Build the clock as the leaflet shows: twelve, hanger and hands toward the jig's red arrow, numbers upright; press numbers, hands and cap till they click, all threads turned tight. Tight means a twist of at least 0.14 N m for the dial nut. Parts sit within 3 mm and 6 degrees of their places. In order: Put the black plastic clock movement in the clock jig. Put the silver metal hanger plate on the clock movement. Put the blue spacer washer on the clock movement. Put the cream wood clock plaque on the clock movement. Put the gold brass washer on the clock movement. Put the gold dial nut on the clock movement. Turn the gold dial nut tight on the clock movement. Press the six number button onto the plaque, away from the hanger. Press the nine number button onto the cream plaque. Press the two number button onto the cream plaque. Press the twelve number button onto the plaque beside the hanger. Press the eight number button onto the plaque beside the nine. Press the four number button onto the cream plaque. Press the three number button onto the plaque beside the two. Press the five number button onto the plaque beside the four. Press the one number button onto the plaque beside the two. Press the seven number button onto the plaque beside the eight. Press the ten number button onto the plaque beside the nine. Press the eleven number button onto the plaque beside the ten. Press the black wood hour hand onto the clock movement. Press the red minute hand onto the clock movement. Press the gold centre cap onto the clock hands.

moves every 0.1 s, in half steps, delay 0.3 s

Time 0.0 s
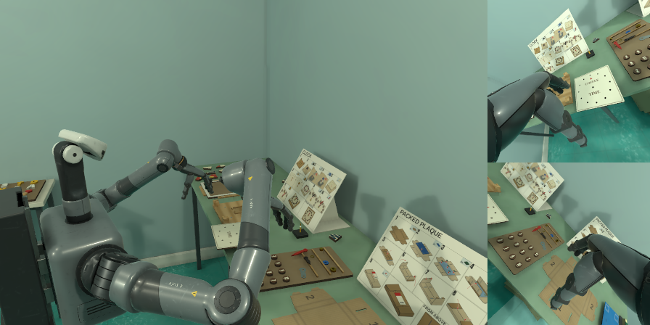C519 R509639494499600500584501553096t517487622i529606624m506607625r482607621e487631401 L444654599499600500416499446096t517513622i529394623m506393625r482393621e350659590

hold
R500496500 L500496500
R500486500e500486500 L500486500e500486500
R500472500e500472500 L500472500e500472500
R500460500e500462500 L500460500e500462500
R500450498e500456502 L498450498e502456502
R500450500e500454502 L500450500e502454502
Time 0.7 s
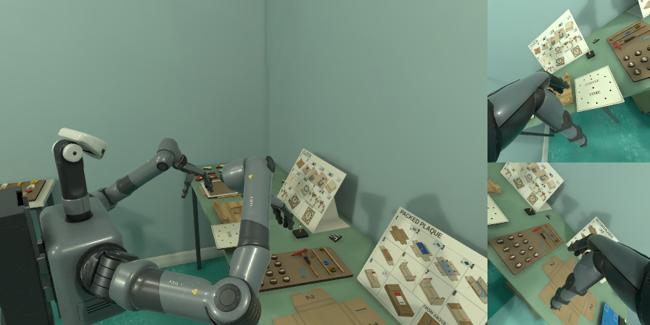C519 R509636494499600500584501554096t517487622i529606624m506607625r482607621e487628401 L444651599499600500416499446096t517513622i529394623m506393625r482393621e350655590

R500454500e500456502 L500454500e502456502
R500460500e500462500 L500460500e500462500
R500462498e500462500 L500462500e500462500
R498464500e500462498 L500464500e498462498
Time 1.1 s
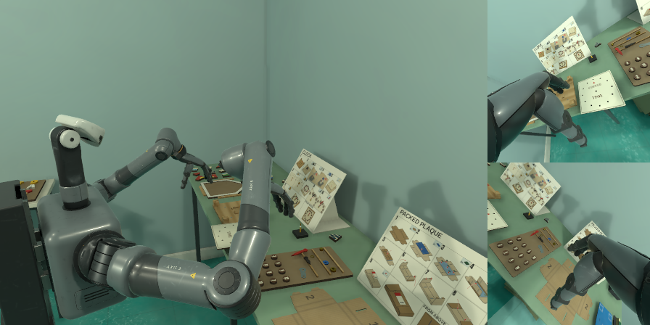C519 R509625494499600500584501553096t517487622i529606624m506607625r482607621e487618401 L444641599499600500416499446096t517513622i529394623m506393625r482393621e351646591

R498460500e500458500 L500460500e500460500
R500460500e500460500 L500460498e500460500
R500462500e500462500 L500460500e500460500
R500460500e500460500 L500460500e500460500
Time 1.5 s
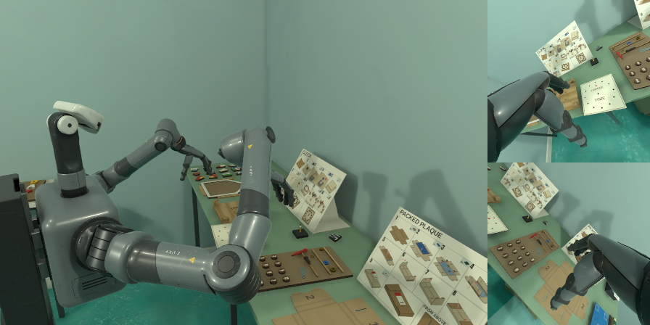C519 R509617494499600500584501554096t517487622i529606624m506607625r482607621e487609401 L444632599499600500416499446096t517513622i529394623m506393625r482393621e351637591

R500460500e500460500 L500460500e500462500
R500462500e500462500 L498462500e500462500
R500468500e500466498 L498468500e498466498
R500480498e497472494 L500480500e494472497
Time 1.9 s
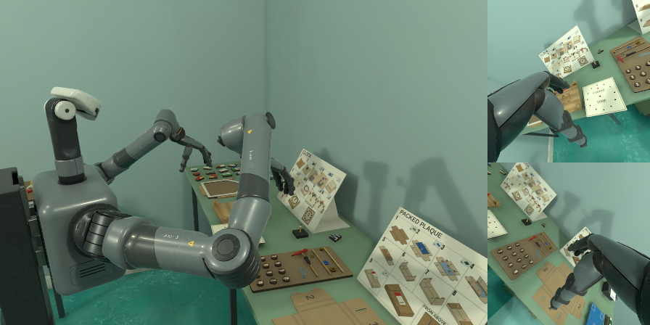C519 R509608494499600500584501553096t517487622i529606624m506607625r482607621e487601401 L444623599499600500416499446096t517513622i529394623m506393625r482393621e351628591

hold
hold
R500498502
hold
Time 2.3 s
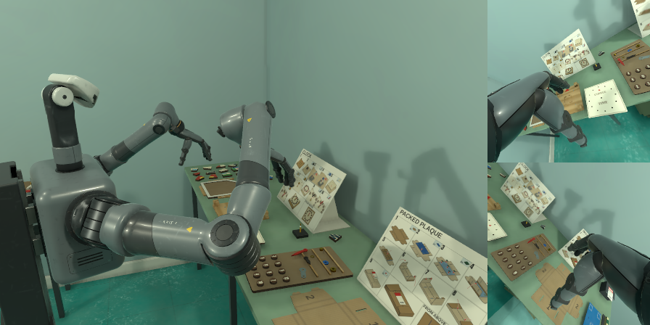C519 R509604494499600500584501554096t517487622i529606623m506607625r482607621e487595400 L444619599499600500416500446096t517513622i529394623m506393625r482393621e350623590

hold
B500500502
B499500508
B497500518
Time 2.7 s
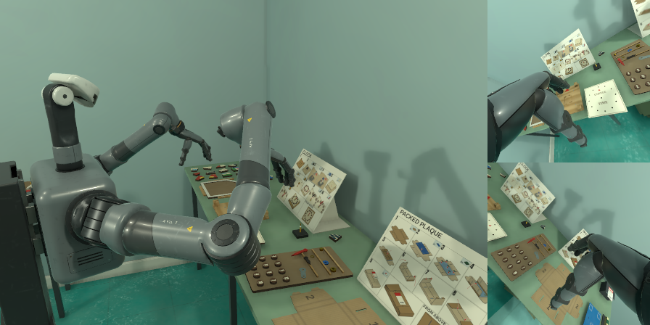C519 R509604494499600500584501553096t517487622i529606623m506607625r482607621e487595401 L444619599499600500416499446096t517513622i529394623m506393625r482393621e350623590

B495500530
R496498503 L494500501 B494500541
B493500551
B491499559
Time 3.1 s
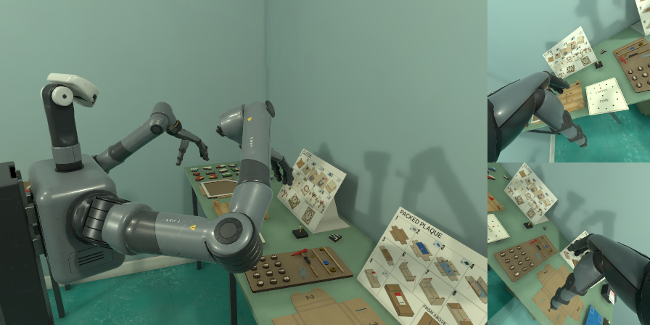C519 R507604499499600500582501557096t517487622i529606623m506607625r482607621e489595405 L437619601499600500418499443096t517513622i529394623m506393625r482393621e343623588

L498498502 B489499565
R498498500 B489499570
B489499574
R498500500 L498500498 B488499578
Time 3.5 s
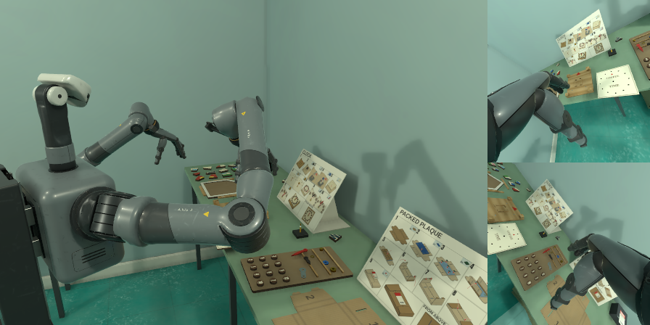C519 R495604520499600500571501571096t517487622i529606623m506607625r482607621e494595424 L409619608499600500429499429096t517513622i529394623m506393625r482393621e319623579

B487499579
B487499580
B488499579
B489499575
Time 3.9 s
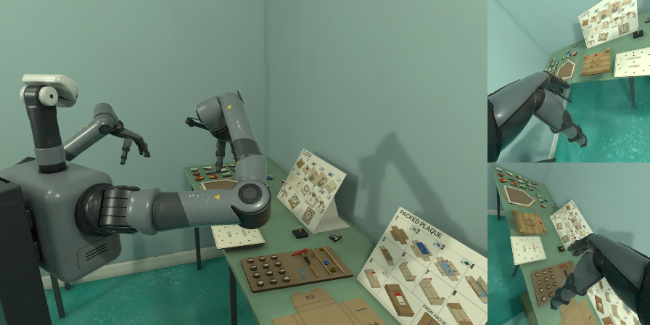C519 R475604544499600500553501585096t517487622i529606623m506607625r482607621e496595450 L371619609499600500447499415096t517513622i529394623m506393625r482393621e290623560

B489499570
B490499564
L502498500 B491499557
L502498500 B492499549
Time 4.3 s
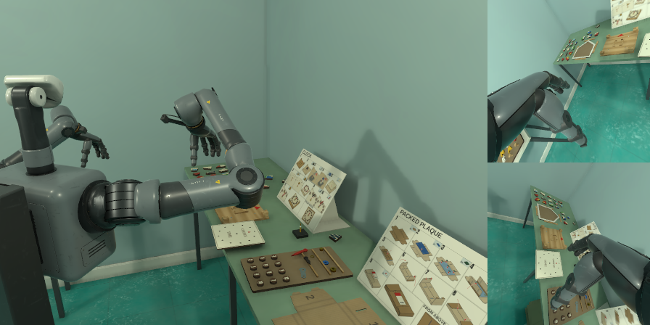C519 R450604562499600499532501595096t517487622i529606623m506607625r482607621e492595476 L334619602500600500468499405096t517513622i529394623m506393625r482393621e266623536

R504500499 B494500539
R504500499 L504500499 B496500529
L504500501 B497500519
B498500509
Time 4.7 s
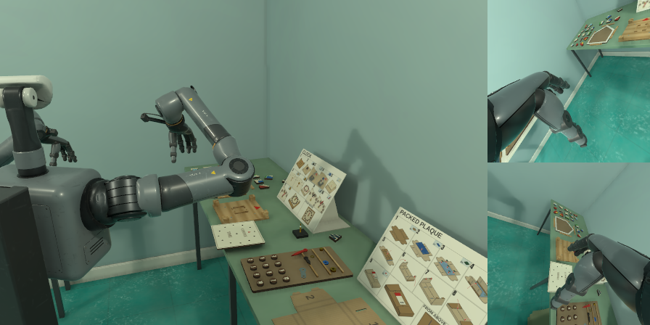C519 R431604570500600499517501599096t517487622i529606623m506607625r482607621e486595492 L310619592500600500483500401096t517513622i529394623m506393625r482393621e254623516

R504500499 L504500501 B503500502
B511500500
B520500500
R501504508 B529500501
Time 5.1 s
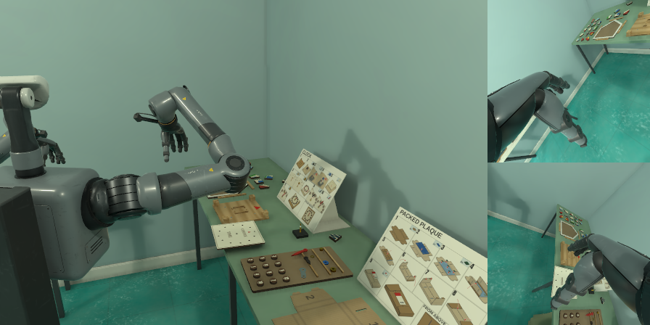C519 R427603572500600499514501599096t517487622i529606623m506607625r482607621e485595495 L306619589500600500487500401096t517513622i529394623m506393625r482393621e251623512

L499504508 B538500501
B545500501
B552500501
B557500501
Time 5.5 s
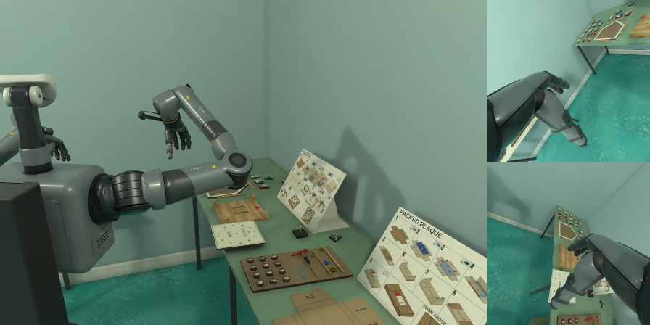C519 R429603583499600500514500599096t517487622i529606623m506607625r482607621e487595507 L308619601500600500486500401096t517513622i529394623m506393625r482393621e253623524

B561500501
B565500500
B567500500
B567500500
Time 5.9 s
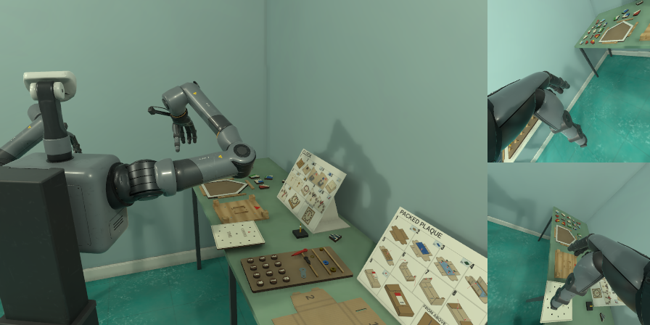C519 R432604607499600499514501599096t517487622i529606624m506607625r482607621e490595531 L311619625500600500487500401096t517513622i529394623m506393625r482393621e256623548

B567500500
B566500500
B561500500
B557500500
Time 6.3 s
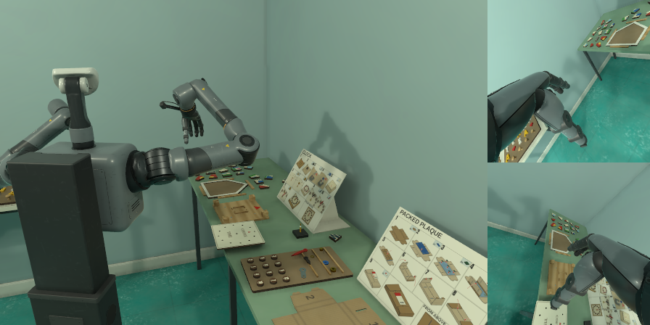C519 R437604637499600499514501599096t517487622i529606623m506607625r482607621e494595560 L315619655500600499487499401096t517513622i529394623m506393625r482393621e261623577

B552500500
B546500500
B538500500
B530500500
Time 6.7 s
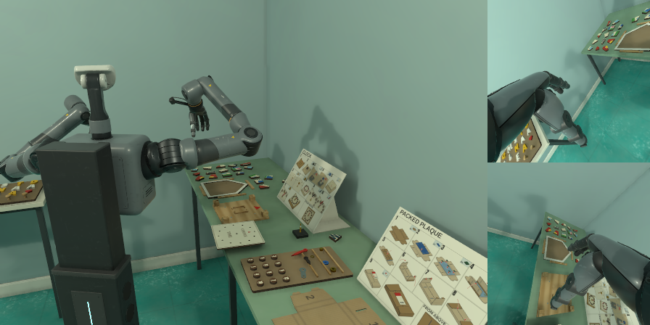C519 R440604662499600499514501599096t517487622i529606623m506607625r482607621e498595585 L318619680499600499487499401096t517513622i529394623m506393625r482393621e264623602

B521500500
B512500500
B505500498
B502500492
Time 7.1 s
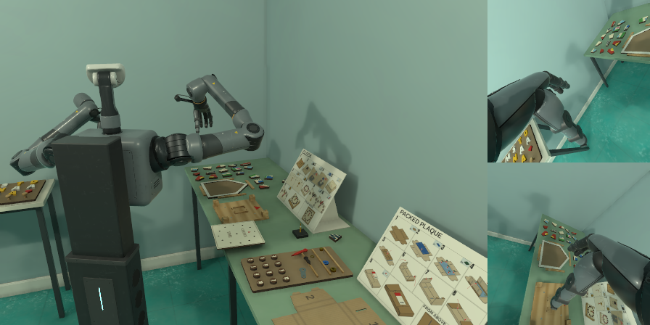C519 R442604676499600499513501599096t517487622i529606623m506607625r482607621e500595599 L320619694499600499487499401096t517513622i529394623m506393625r482393621e266623616

B503500481
B505500470
R506502503 L507502505 B508500460
B510499452
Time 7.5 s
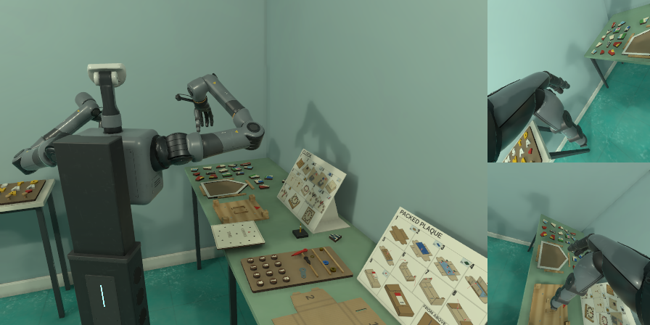C519 R444603675500600499516501599096t517487622i529606623m506607625r482607621e501595598 L323619696500600500485500401096t517513622i529394623m506393625r482393621e268623620

B512499444
R502500498 B513499438
L502498498 B515499433
B516499428
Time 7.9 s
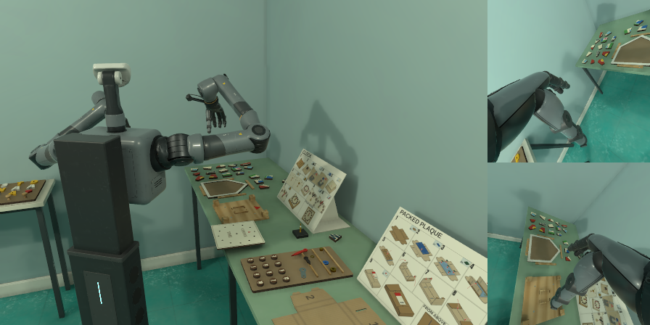C519 R463604669499600499529501596096t517487622i529606623m506607625r482607621e507595584 L345619707500600500471499404096t517513622i529394623m506393625r482393621e279623639

R502500500 B516499424
B517499422
B517498420
B517498421
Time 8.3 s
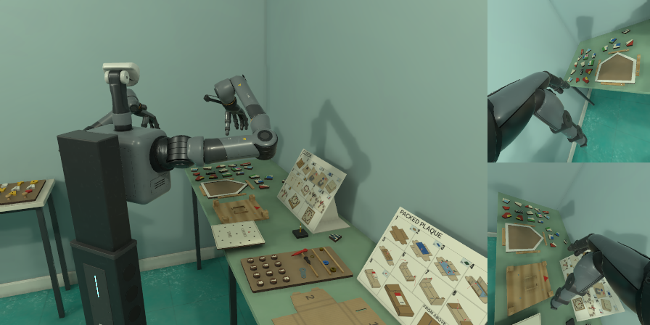C519 R487604655499600500549501587096t517487622i529606623m506607625r482607621e512595562 L381619717499600500451499413096t517513622i529394623m506393625r482393621e302623665

B516498423
B516499428
B515499432
B514499437
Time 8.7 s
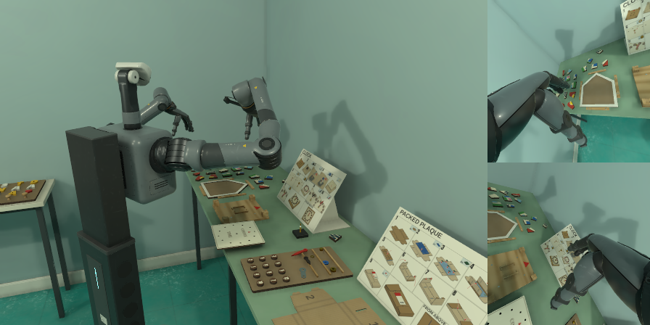C519 R510604632499600500569501573096t517487622i529606623m506607625r482607621e512595536 L422619718499600500431499427096t517513622i529394623m506393625r482393621e333623687

B512499442
B510499451
B509499460
R496498501 B507499470
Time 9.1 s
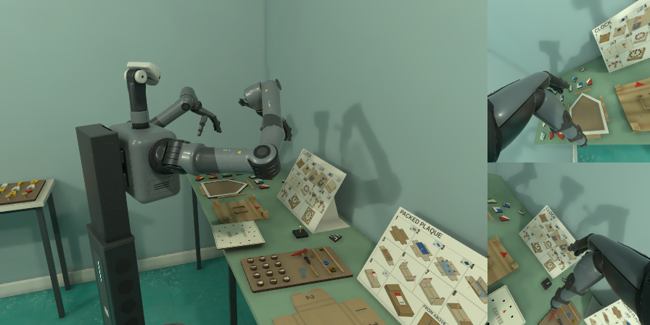C519 R525604611499600500582501558096t517487622i529606623m506607625r482607621e507595516 L455619712499600500419499442096t517513622i529394623m506393625r482393621e361623699

L496500503 B504499480
R497500505 B502499490
L494500503
R498498502
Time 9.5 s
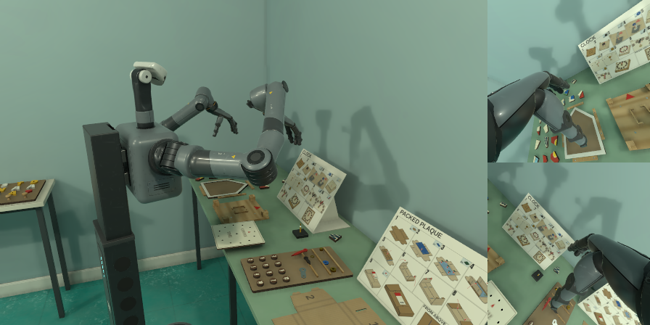C519 R530604599499600500587501550096t517487622i529606623m506607625r482607621e504595507 L471619707499600500413499450096t517513622i529394623m506393625r482393621e376623703

hold
hold
B500500500
Rm500498500
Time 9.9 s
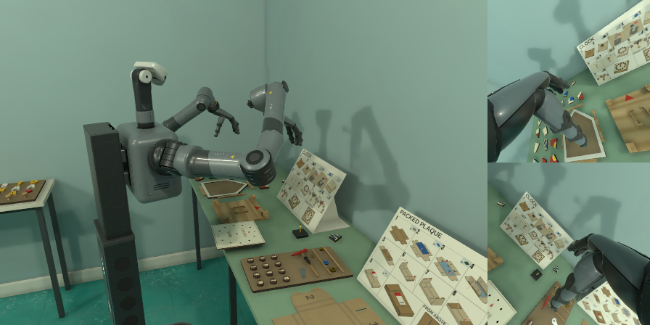C519 R530604599499600500587501549096t517487622i529606623m506607625r482607621e504595507 L471619707499600500413499451096t517513622i529394623m506393625r482393621e376623703

Rm500481499r501490501
Rm500456486r504458495
Ri500499500m500444464r505437468
Rm500458457r504448448
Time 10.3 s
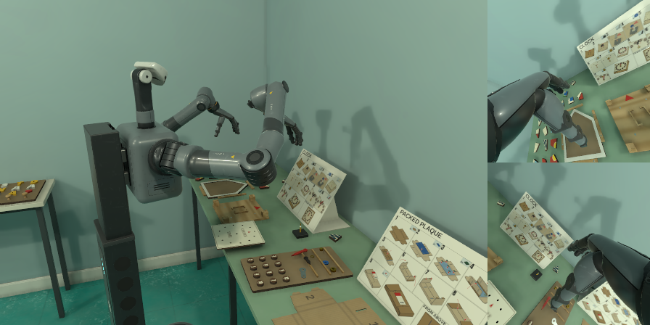C519 R530604599499600500587501549096t517487622i529606623m506602625r482605621e504595507 L471619707499600500413499451096t517513622i529394623m506393625r482393621e376623703

Rm500481468r501476454
Rr500496476
Rm500498493r500500492
Rm500500496
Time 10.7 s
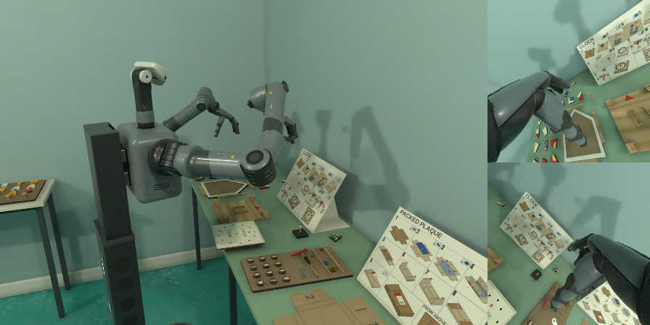C519 R530604599499600500587501549071t517487622i529605624m506545582r487540575e504595507 L471619707499600500413499451096t517513622i529394623m506393625r482393621e376623703

R498500502m500500497
R497502506504500501500
R492506513509500507500
R487508520514500510500e497504494
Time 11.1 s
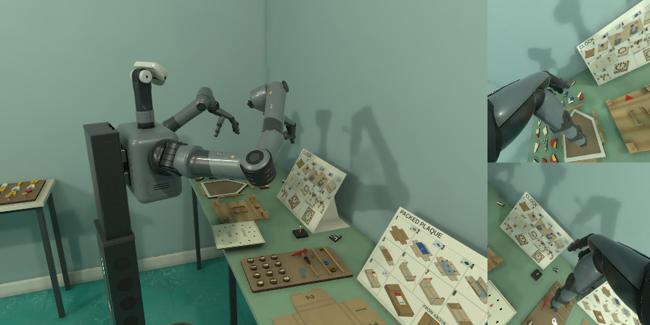C519 R530604599499600500587501549071t517487622i529605624m506544575r487540567e504595507 L471619707499600500413499451096t517513622i529394623m506393625r482393621e376623703

R480510529520500515500e497504494
R473512538525502521500e500508498
R468512545530504528500e499510496
R463508552537506533500e497514494
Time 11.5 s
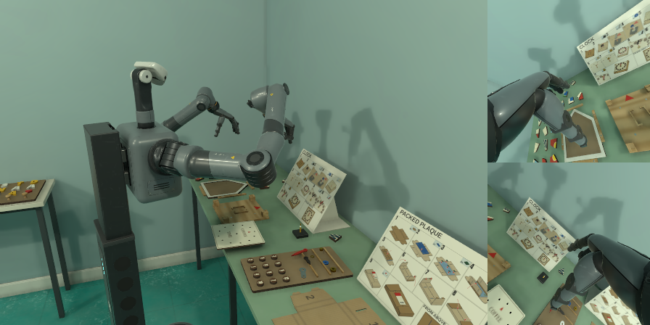C519 R527605604492599510587502549071t517487622i529605624m506544575r487540567e504596506 L471619707499600500413499451096t517513622i529394623m506393625r482393621e376623703

R457502556542508541500e497516494
R451496557545512550500e495518491
R453486557549516560500e495520493
R455476555552520568500e493520491
